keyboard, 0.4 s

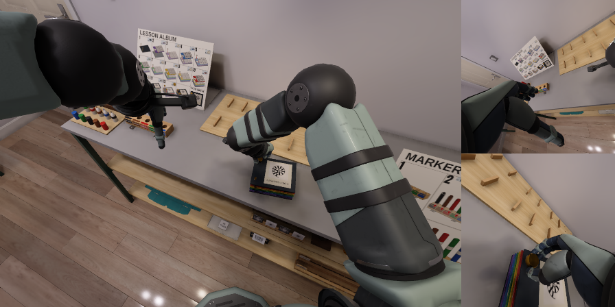R 104 588 454, -1 100 -2, 65 1 76, 21, tips 10 24 104, 21 59 105, 5 57 104, -8 36 48. L -148 305 322, 0 100 0, 21 0 -98, 81, tips 13 10 103, 18 -89 104, 3 -89 105, -11 -90 102. Base. Camera 1457, 0 77 63, 100 0 0

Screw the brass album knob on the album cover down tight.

R> a1 q6 z4 thumb 0 -3 0 index 0 2 0 middle 0 3 0 ring 0 0 1
